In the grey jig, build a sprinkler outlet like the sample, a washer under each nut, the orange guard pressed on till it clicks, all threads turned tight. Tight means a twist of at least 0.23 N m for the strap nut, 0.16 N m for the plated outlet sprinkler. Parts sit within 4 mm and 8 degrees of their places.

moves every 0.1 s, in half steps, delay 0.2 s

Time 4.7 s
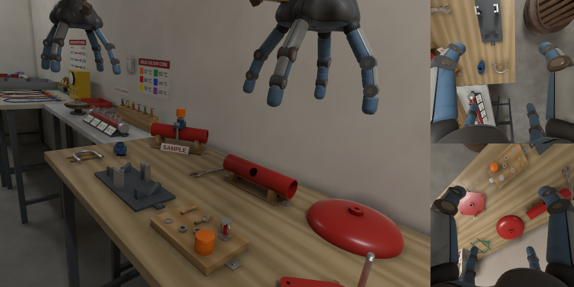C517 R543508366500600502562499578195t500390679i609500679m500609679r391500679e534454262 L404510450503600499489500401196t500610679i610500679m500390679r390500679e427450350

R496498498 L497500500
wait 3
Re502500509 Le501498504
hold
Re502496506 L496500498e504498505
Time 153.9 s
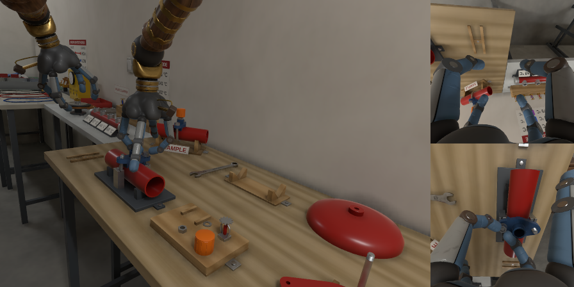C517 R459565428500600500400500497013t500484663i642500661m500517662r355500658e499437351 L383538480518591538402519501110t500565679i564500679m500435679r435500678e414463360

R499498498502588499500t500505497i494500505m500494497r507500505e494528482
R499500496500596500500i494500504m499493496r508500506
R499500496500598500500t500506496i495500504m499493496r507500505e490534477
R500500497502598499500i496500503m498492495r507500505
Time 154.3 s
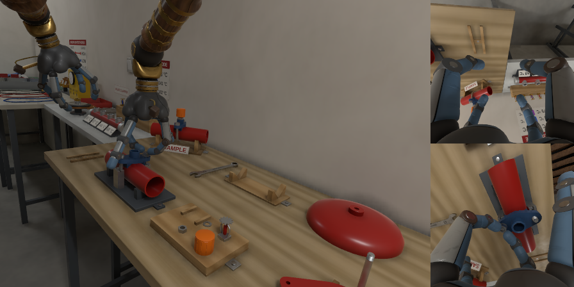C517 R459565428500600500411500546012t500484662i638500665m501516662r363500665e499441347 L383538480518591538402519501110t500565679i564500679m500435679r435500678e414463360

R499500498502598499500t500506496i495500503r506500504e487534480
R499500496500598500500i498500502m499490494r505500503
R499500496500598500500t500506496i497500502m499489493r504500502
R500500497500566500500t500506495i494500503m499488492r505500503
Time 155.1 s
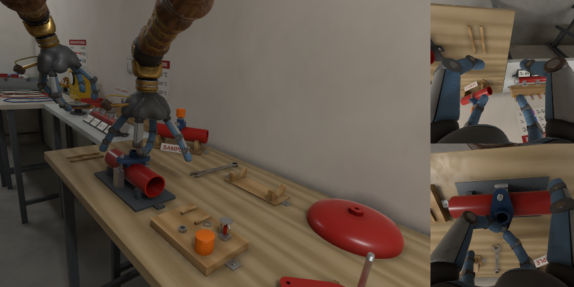C517 R459565427500600500508500600010t500486662i626500672m500516663r378500674e494455337 L383538480518591538402519501110t500565679i564500679m500435679r435500678e414463360

Rt500502498i501500500m500496497r500501500e502494509
R500500497500498500500t500499500i504500498m500501500r498500499
R499500498500466500500i503500498
R499500498500422500500t500498500m500502500
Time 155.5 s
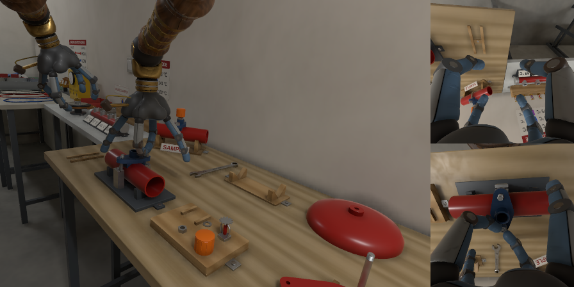C517 R459565427500600500507500600011t500486662i624500674m500516663r381500675e494455337 L383538480518591538402519501110t500565679i564500679m500435679r435500678e414463360

R497500500499402498500t500497500m500503500e511460534
R497498500497400500500t500496500m501504500
R497498500498398501500m501504500e510462533
R497498500500398500500t500498500i506500496r492500496
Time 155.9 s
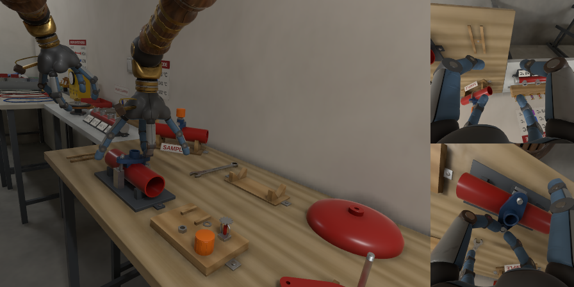C517 R459566427501600500451500587016t500483662i626500672m500519663r379500675e496449341 L384538480518591538402519501110t500565679i564500679m500435679r435500678e414463360

R497496500500402500500t500498501i513500492m500501501r485500491e505466529
R494498499498404501500i515500489m499500500r484500489
R497498500498418501500i512500491r486500490
R497498500500454500500i505500496r489500492
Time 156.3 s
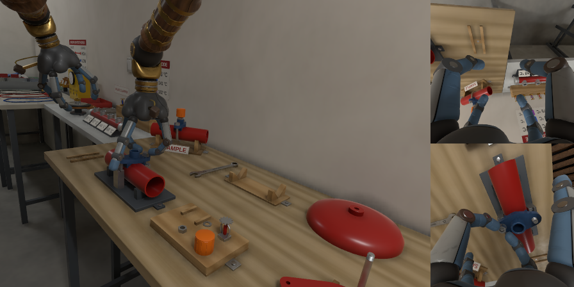C517 R459565427501600500404501527022t500480662i636500666m501522663r369500669e499441348 L383538480518591538402519501110t500565679i564500679m500435679r435500678e414463360

R499498498500484500500i505500496r493500494
R498498497500498500500i504500496
Ri503500497r496500497
Ri503500497r497500497
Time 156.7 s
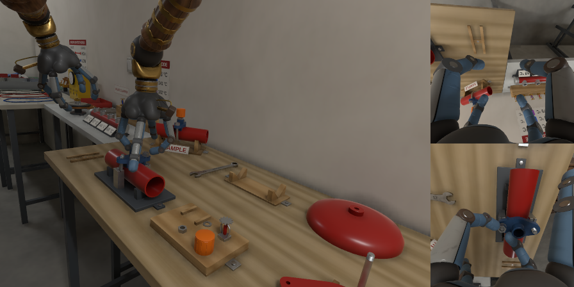C517 R459565428500600500400500496023t500479663i643500660m500522663r357500661e499438351 L383538480518591538402519501110t500565679i564500679m500435679r435500678e414463360

R499500498i505500496r497500497
Rt500504500i504500496m500496500e498496507
R500498500500498500500t500505500m500495500
Rt500505500
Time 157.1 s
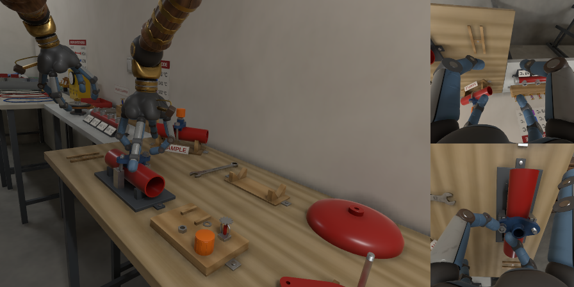C517 R459566428500600500400500497022t500479663i644500659m500522663r355500658e499438350 L383538480518591538402519501110t500565679i564500679m500435679r435500678e414463360

Rt500504500m500495500
R498498497500502500500t500501499i499500501m500498498
R498500497t500502497i495500504m500496496r504500504
R498500497500516500500i494500505r507500506
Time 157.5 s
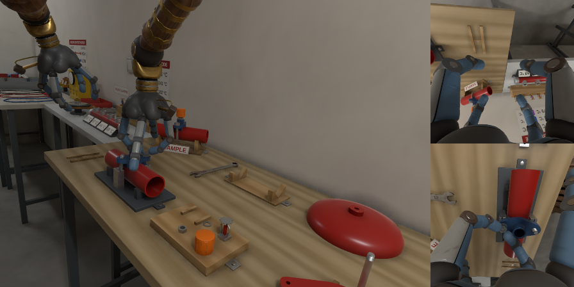C517 R459565428500600500400500496013t500484663i646500657m500517663r355500658e499437351 L383538480518591538402519501110t500565679i564500679m500435679r435500678e414463360

R499500498500554500500t500505497i493500505m501494497r507500506
R500498497500586500500i494500505e494528479
R499498496502596499500t500506497i494500505m500493497r505500504
R499500496502598499500t500506496i494500504m499492495r506500504e492534476
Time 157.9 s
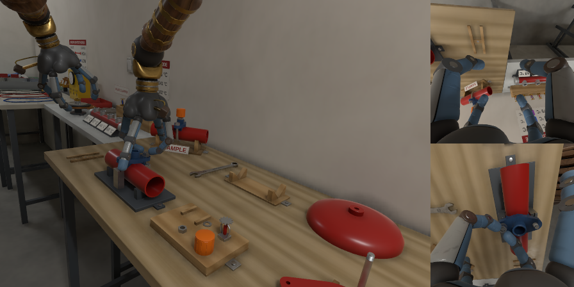C517 R459565428500600499403500525013t500484663i639500663m500517662r361500663e499439349 L383538480518591538402519501110t500565679i564500679m500435679r435500678e414463360

R498500497500598500500i492500505m499491494r505500504
R498500497500598500500t500507495i492500505m500490493r505500503e487536480
R498502497502598499500i493500504m500489492r505500503
R498502497502600499500t500507495i493500504m500488492
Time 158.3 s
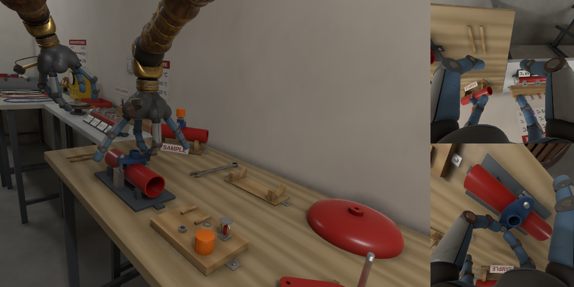C517 R459565427500600499447500585013t500485663i631500669m500517663r366500668e497446344 L383538480518591538402519501110t500565679i564500679m500435679r435500678e414463360

R498500497500574500500t500508495i493500504m499487491r506500504e485528484
R499500498500532500500i494500504r507500504
Rt500507495i493500504m499486490
hold
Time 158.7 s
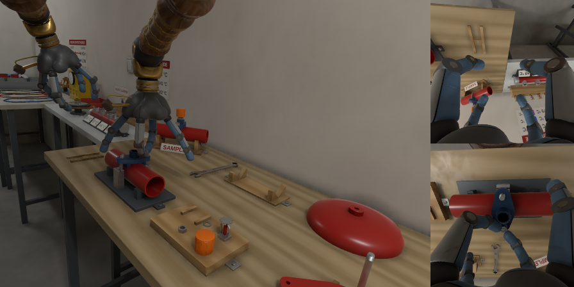C517 R459565427500600499507501600013t500485662i622500674m501518664r373500672e494454338 L383538480518591538402519501110t500565679i564500679m500435679r435500678e414463360

Rm499487490r504500502
Rt500503498i500500499m499493496r501500500
Rt500499500i503500499m500500501r499500499
R499500498502472499500m500501500
R497502500500430500500t500498500m500502500
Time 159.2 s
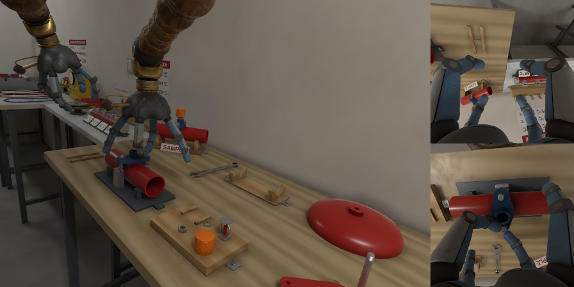C517 R459565427500600499508501600013t500485662i617500676m501517664r379500675e494454338 L383538480518591538402519501110t500565679i564500679m500435679r435500678e414463360

R497500500500404500500t500497500m500503500r499500500e513462533
R497498500500398500500t500496500m500504500
R498496501500398500500t500496500i506500497m500503500r494500497
R497498500500400500500i514500491r487500491e505464534
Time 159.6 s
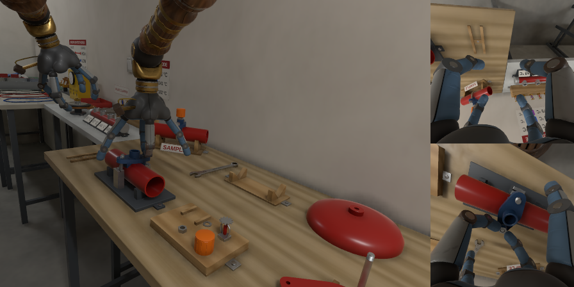C517 R459566427501600500454500589018t500482662i620500676m500520664r377500674e496449341 L383538480518591538402519501110t500565679i564500679m500435679r435500678e414463360

R497498500500402500500i515500491r485500490
R497498500498402501500i514500490m500500499r485500489
R497498500498412501500i512500491r490500492e501472527
R499498498500448500500i505500496r494500495
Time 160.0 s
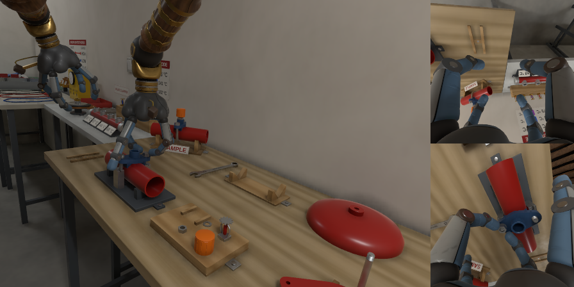C517 R459566428500600500405500531023t500479662i635500667m500522664r363500665e498441348 L383538480518591538402519501110t500565679i564500679m500435679r435500678e414463360

R499498498500480500500i505500496r496500497
Ri505500496
Ri504500496
hold
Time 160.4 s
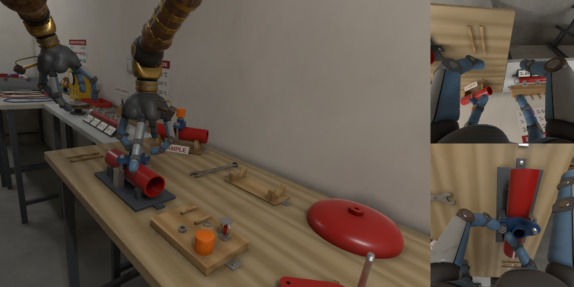C517 R459566428500600500400500496023t500479662i642500661m500522663r354500658e499437351 L383538480518591538402519501110t500565679i564500679m500435679r435500678e414463360

Ri504500496m500499500r499500499
Rt500503500i504500496m500497500
R499498498t500504500m500495500
Rt500504500m500495500
Rt500504500m500495500
Rt500501500i504500496m500498499
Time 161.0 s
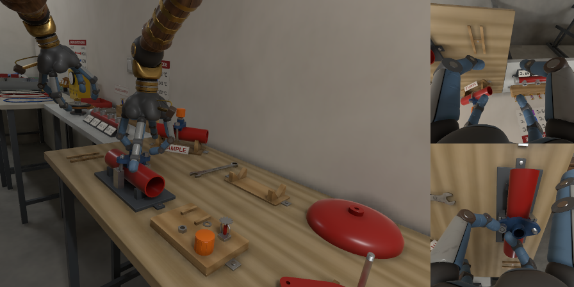C517 R459566428500600500400500497018t500482662i642500661m500519663r356500659e499437351 L383538480518591538402519501110t500565679i564500679m500435679r435500678e414463360

Rt500503498i502500498m500495496r501500500
R499498498502510499500i500501500r503500502
R499498498502546499500t500503498i499500500r503500503
R500500497500582500500i499500501m500495498r501500501e494526482
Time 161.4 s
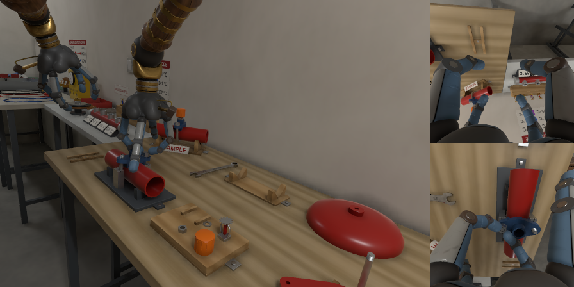C517 R459565428500600500400500497012t500484662i641500662m500516662r357500660e499437351 L383538480518591538402519501110t500565679i564500679m500435679r435500678e414463360

R500500497500596500500t500504498i499500500m500495498r501500500
R500500497500598500500t500504497i500500499m500494497r503500502
R499500496500598500500t500505497i499500501m500493496r503500502e490534477
R499500496502596499500t500506496i492500505m500492495r508500505
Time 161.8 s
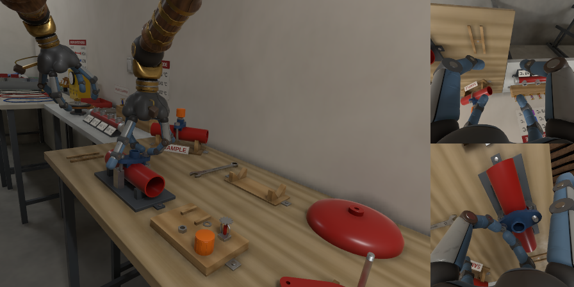C517 R459565428500600500412500548011t500485662i637500666m500515662r362500664e498442347 L383538480518591538402519501110t500565679i564500679m500435679r435500678e414463360

R499500496502598499500m500491494r508500505e486536478
R498502497500600500500t500506496i496500502m500490493r508500505
R498502497500580500500t500506495i503500498m500489492r508500505
R498500497500540500500t500507495m500488491r508500505
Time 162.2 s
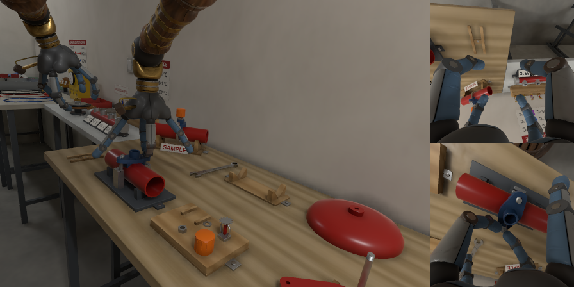C517 R459565427500600500470500596010t500486662i628500672m500516663r370500669e496450341 L383538480518591538402519501110t500565679i564500679m500435679r435500678e414463360

Ri504500497r507500504
hold
hold
R499500498502500499500t500504498i503500498m500493496
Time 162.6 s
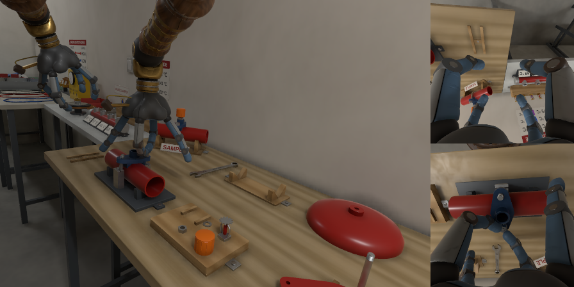C517 R459565427500600500508500600010t500486662i627500672m500516663r378500675e494454338 L383538480518591538402519501110t500565679i564500679m500435679r435500678e414463360

R499500498502494499500t500501500i503500498m500499500r499500499
R499500498500456500500t500499500i503500498m500501500e510478520
R499502498500416500500t500498500m500502500
R497502500500398500500t500497500m501503500r499500500
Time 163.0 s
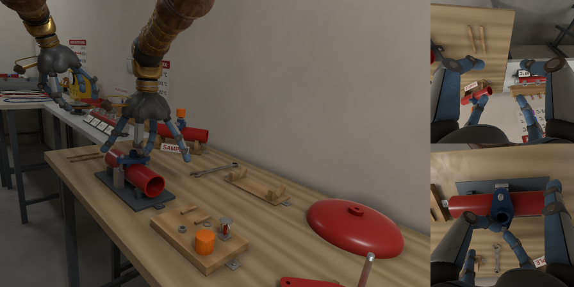C517 R459565427500600500506500600010t500486662i624500674m500516663r380500676e494454338 L383538480518591538402519501110t500565679i564500679m500435679r435500678e414463360

R497498500498398501500t500497500m501503500e508460534
R497498500500400500500t500496500i505500497m501504500r498500499
R497498500500400500500e505464534
R494498499500400500500i508500494m500501500r489500493
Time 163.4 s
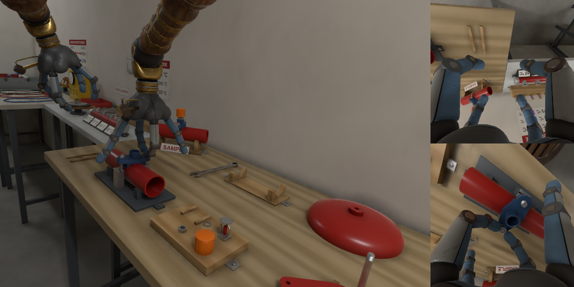C517 R459566427500600500439500579017t500483662i623500675m500519663r378500675e497446344 L384538480518591538402519501110t500565679i564500679m500435679r435500678e414463360

R498496501500402500500t500499501i514500490r484500489
R499498498499426498500i511500492r484500489e498476524
R497498500500464500500r488500491
R497498500500488500500t500499500i510500492r492500494
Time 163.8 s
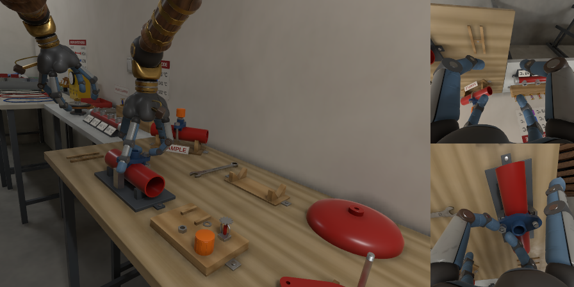C517 R459566428500600500401500514022t500480662i629500671m500521663r369500669e499439349 L383538480518591538402519501110t500565679i564500679m500435679r435500678e414463360

Rr494500495
Ri506500494
Ri503500497
hold
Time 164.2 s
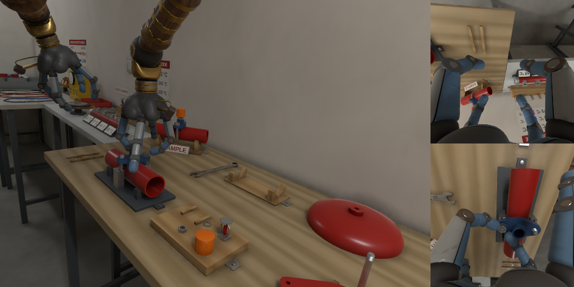C517 R459566428501600500400501496023t500479663i643500661m500521663r356500659e499437351 L383538480518591538402519501110t500565679i564500679m500435679r435500678e414463360

R499498498t500505500m500495500
R500498497
Rt500505500m500495500
Rt500501500m500498499
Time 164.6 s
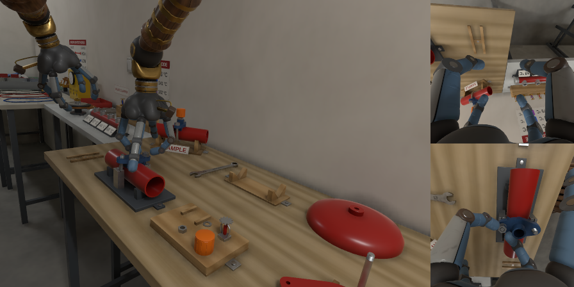C517 R459566428501600500400501497021t500480663i645500658m500520663r354500658e499437351 L383538480518591538402519501110t500565679i564500679m500435679r435500678e414463360

Rt500502498i497500502m500495496r503500503
Rt500503497i493500506r507500506
R499498498500522500500i492500506m500494497r508500506
R499498498500564500500t500504498i493500506r508500506
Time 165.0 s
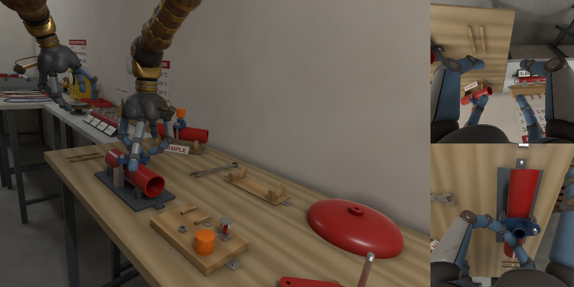C517 R459566428501600500400501497013t500484663i644500659m500516663r356500659e499437351 L383538480518591538402519501110t500565679i564500679m500435679r435500678e414463360

R500500497500590500500i492500506m500494497r508500506e495528481
R500500497500596500500t500505497i492500505m499493495r508500505
R499500496500598500500i492500505m499492495r508500505
R499500496502598499500t500505496i492500505m499491494r508500505e489534476
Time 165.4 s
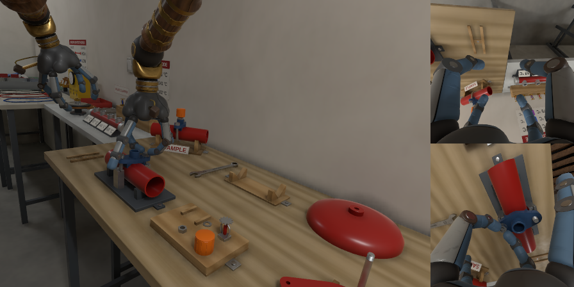C517 R459565428500600500411500546013t500484663i634500667m501516663r366500667e499441348 L383538480518591538402519501110t500565679i564500679m500435679r435500678e414463360

R499500496502598499500t500506496i494500504m499490493r506500504
R499500496500598500500i494500504m499489492r506500503e485538476
R496500495500598500500t500507495i495500503m499488491r505500503
R498502497502566499500i495500502m499487491r505500503
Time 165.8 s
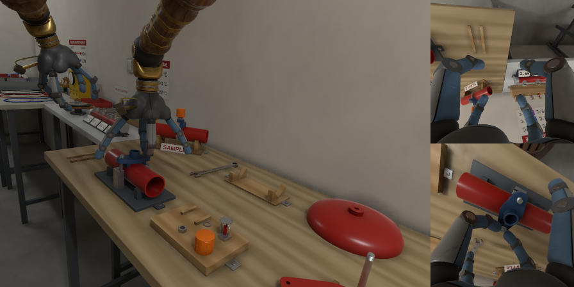C517 R459565427500600500469500595013t500484662i625500672m501517663r375500673e497448342 L383538480518591538402519501110t500565679i564500679m500435679r435500678e414463360

R498500497502524499500i496500502r505500502
R498500497i496500502m497487491r504500502
hold
Rt500505496m497489492r502500501
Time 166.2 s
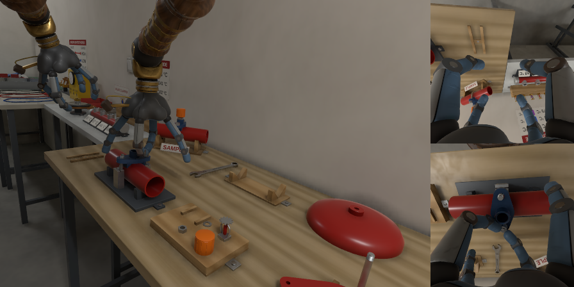C517 R459565427500600500508500600012t500485662i619500675m502516663r382500676e494454338 L383538480518591538402519501110t500565679i564500679m500435679r435500678e414463360

Rt500502498i500500499m499495497r501500500
Rt500499500i502500499m500501500r499500499
R499500498500464500500i502500499e506480518
R497500500500420500500t500498500m500502500
R497500500500400500500t500497500m501503500e513460533
R497500500500398500500t500496500m501504500
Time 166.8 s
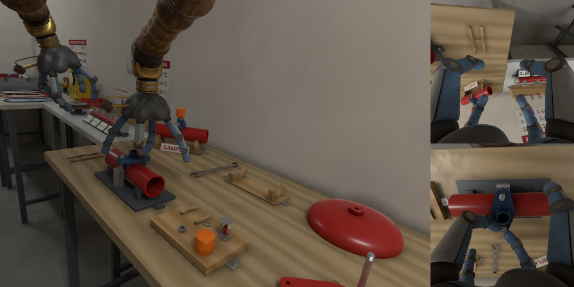C517 R459566427500600500497500600013t500484662i619500675m501517663r382500676e495453339 L383538480518591538402519501110t500565679i564500679m500435679r435500678e414463360

R498496501500400500500m500504500
R497496500498400501500i512500493m499502500r488500494e505464534
R497498500497400500500t500499501i519500489r480500489
R497498500500402500500i519500488m499499500r480500488e500468530
